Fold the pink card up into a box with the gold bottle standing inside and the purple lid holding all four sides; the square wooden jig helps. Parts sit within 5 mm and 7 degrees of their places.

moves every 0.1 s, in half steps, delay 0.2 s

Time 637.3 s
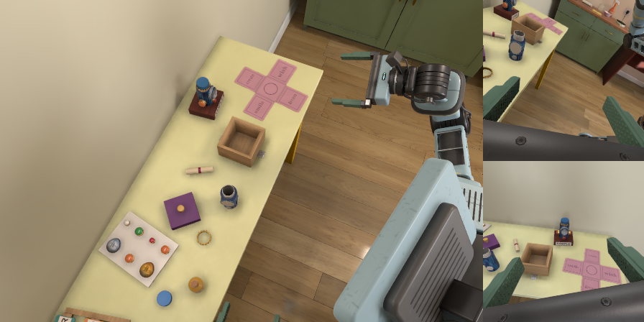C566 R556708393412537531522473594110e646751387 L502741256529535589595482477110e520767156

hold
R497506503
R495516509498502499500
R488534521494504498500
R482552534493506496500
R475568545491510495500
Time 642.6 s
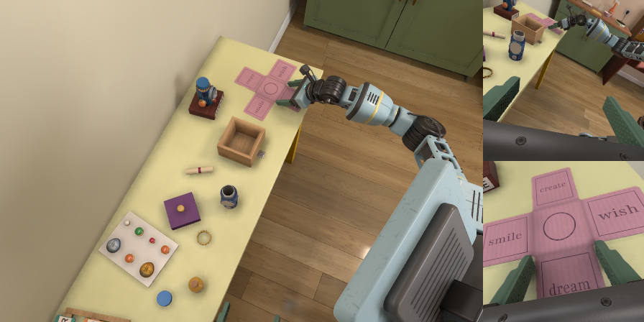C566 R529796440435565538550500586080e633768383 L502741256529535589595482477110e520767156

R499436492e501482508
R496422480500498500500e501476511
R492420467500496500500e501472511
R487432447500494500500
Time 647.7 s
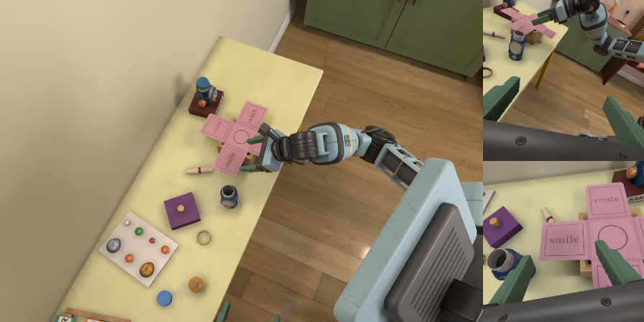C566 R495764362429568516520498598081e594770376 L502741256529535589595482477110e520767156

R457488396500470494497
R457494396501470496500
R457498396501468496497e438494450
R457502396501468496500
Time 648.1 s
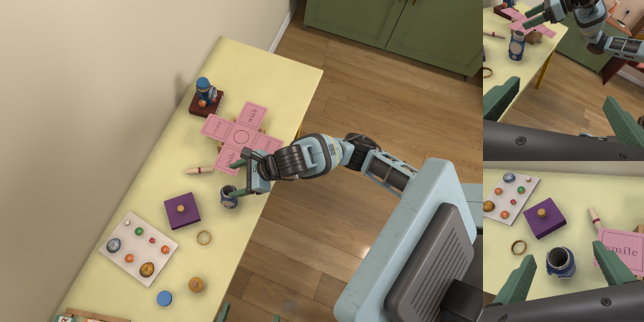C566 R485760340430571500498497600075e579767368 L502741256529535589595482477110e520767156

R457504396501470496496
R459506397501470496500
R459514397500470494497
R460522398500470494500
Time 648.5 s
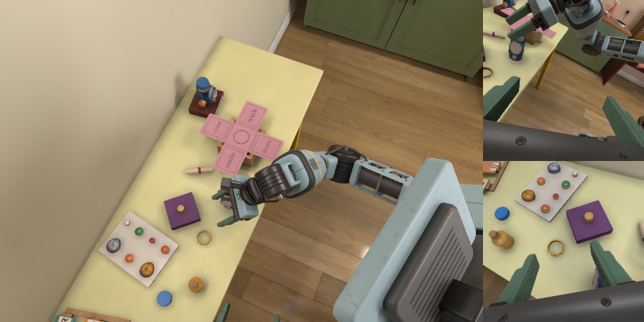C566 R476761317434574485475497597068e566765357 L502741256529535589595482477110e520768156

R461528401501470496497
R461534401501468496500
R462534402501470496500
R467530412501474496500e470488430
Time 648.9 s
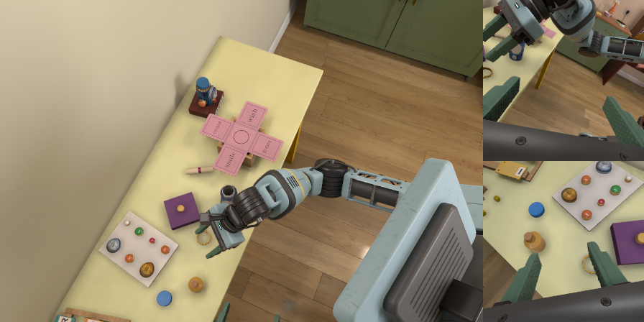C566 R468764298441576473456498590062e556762345 L502741256529535589595482477110e520768156

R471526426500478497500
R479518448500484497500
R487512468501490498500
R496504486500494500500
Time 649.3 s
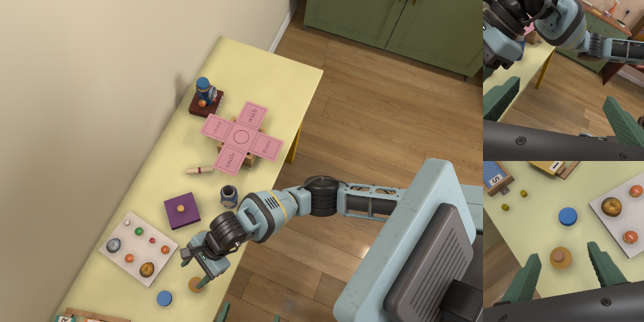C566 R460772276452578461436499577062e549759330 L502741256529535589595482477110e520768156

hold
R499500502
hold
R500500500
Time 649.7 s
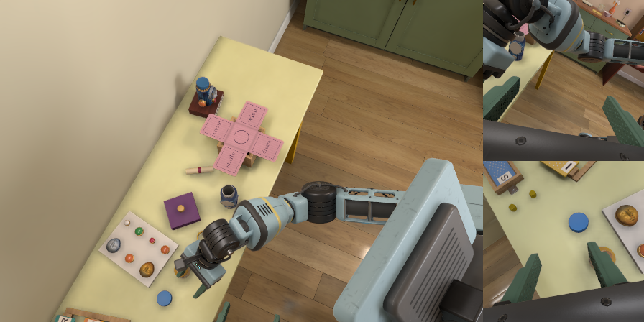C566 R458773272455579459432500574062e548757327 L502741256529535589595482477110e520768156

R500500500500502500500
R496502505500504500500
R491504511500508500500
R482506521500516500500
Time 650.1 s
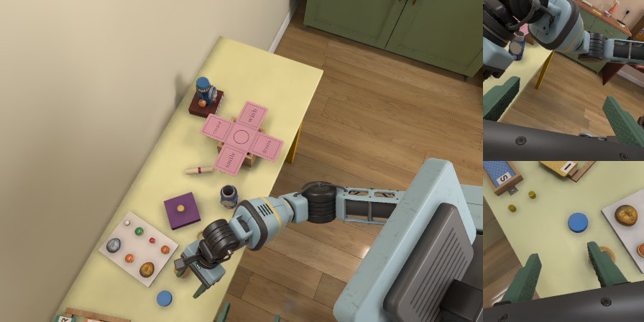C566 R458773272454579459433500574062e548757327 L502741256529535589595482477110e520768156

R475508529500524500483
R470510535500530500500
R469514537500532500479
R473522532500526500500
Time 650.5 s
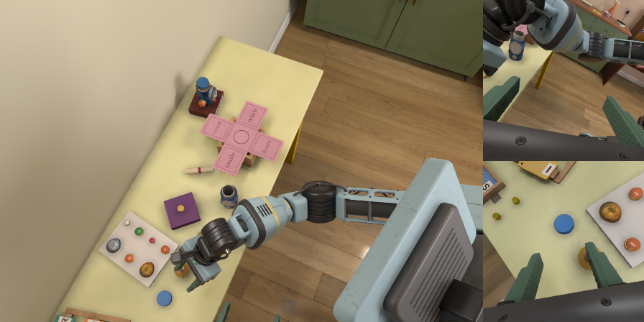C566 R454775277449579466444500583049e548757327 L502741256529535589595482477110e520768156

R479528524500520500500
R488530514500512500500
R495528506
R499522502500502500500
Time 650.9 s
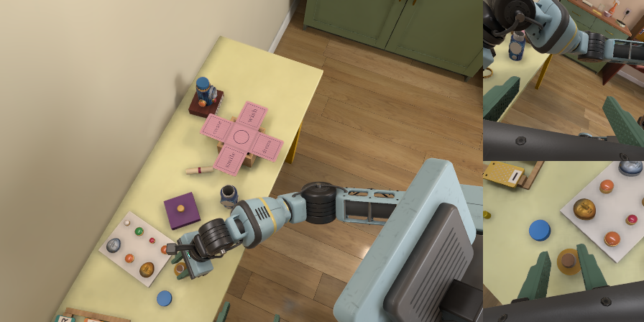C566 R448780284444579475460500591035e547757326 L502741256529535589595482477110e520768156

R500514500
hold
hold
R500500500500500500474
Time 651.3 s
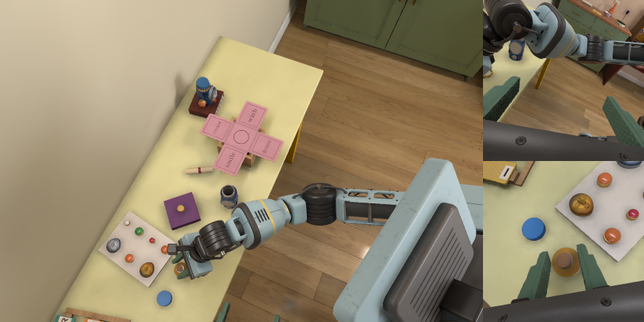C566 R448784284444579476461500592035e548759326 L502741256529535589595482477110e520768156

hold
hold
hold
hold
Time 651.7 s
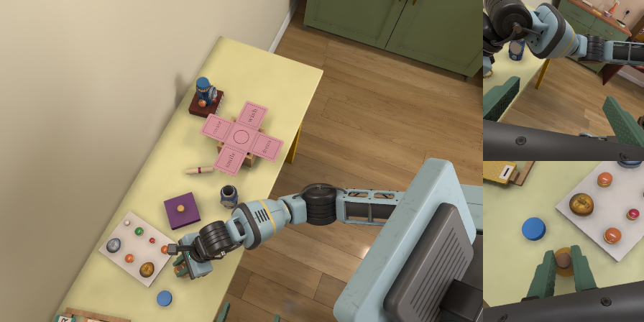C566 R448784284444579476461500592021e548759326 L502741256529535589595482477110e520768156

hold
R500490500
R502478501
R504458508499502502500
R509444521500504500500
R516434543500510500500
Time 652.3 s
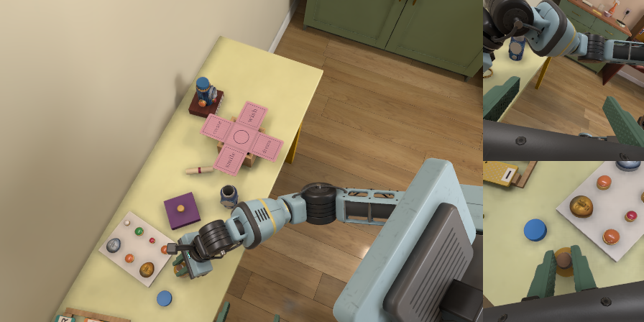C566 R448781284444579476461500592021e548758326 L502741256529535589595482477110e520768156

R522428558500514500500
R529432574500518500500e511490546
R532436582500520500500
R534438589500522500500
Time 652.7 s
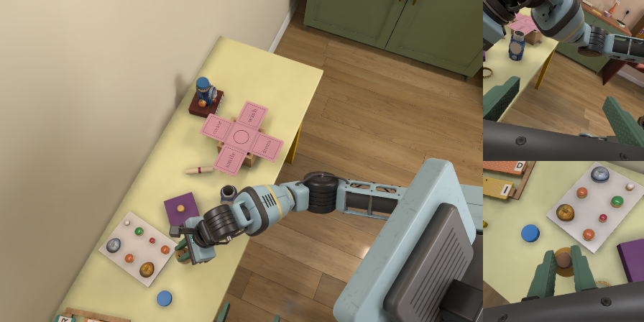C566 R452766294441579481469500595021e548754333 L502741256529535589595482477110e520768156

R534438589500522500500
R536448591500522500500
R538462595500522500500
R539476599498522499500
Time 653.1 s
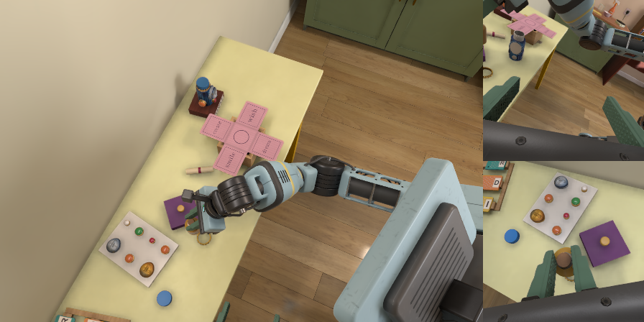C566 R460753313439579490484500599021e552751344 L502741256529535589595482477110e520768156

R540486602498522499500e534508550
R540496605500522500500
R541502606500522500500
R544504606501522498500
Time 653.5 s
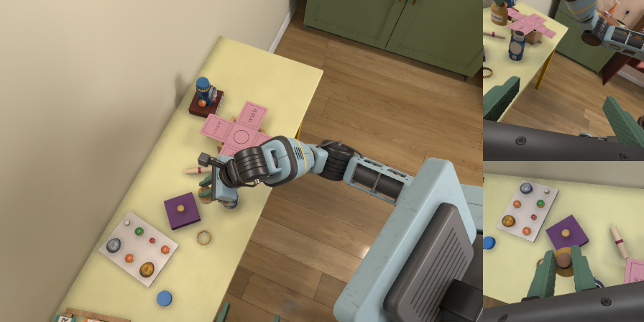C566 R468749334438579500501501600021e558751355 L502741256529535589595482477110e520768156

R543510604501522498500
R541516603500522500500
R541526603500522500500
R541530600500522500500
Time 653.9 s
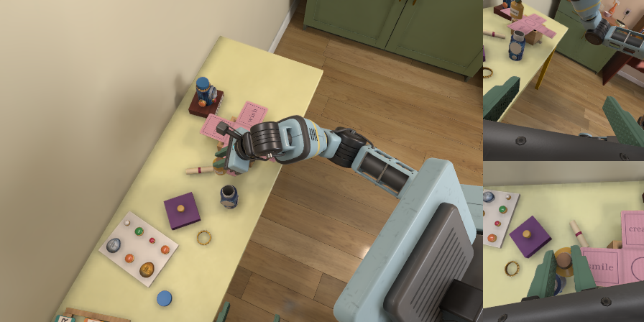C566 R478750357440579511517500598021e568753366 L502741256529535589595482477110e520768156

R541532597500522500500e551520530
R537528589500520500500
R532524577500516500500
R522518555501512498500
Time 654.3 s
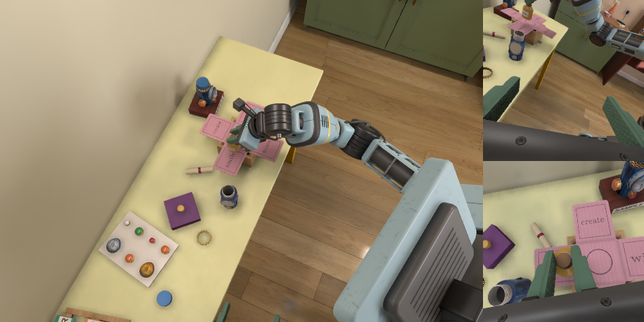C566 R487757378442579520533501594021e580757374 L502741256529535589595482477110e520767156

R514510533501508498500
R507504514500504500500
R503500505
hold
